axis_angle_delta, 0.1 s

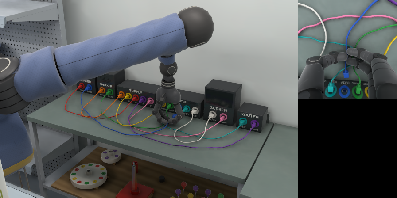R 776 -272 13, 1 0 -100, -24 97 0, 0, tips 0 -11 160, 15 7 161, -15 8 161. Base. Camera -396 -1181 824, 68 60 -42, 65 -76 -2

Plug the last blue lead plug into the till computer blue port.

position: 0.0 0.0 0.0; thumb: 0.0 0.2 -0.2; index: 0.0 -0.3 -0.2; middle: 0.0 -0.3 -0.2
base: 0.0 0.0 0.0
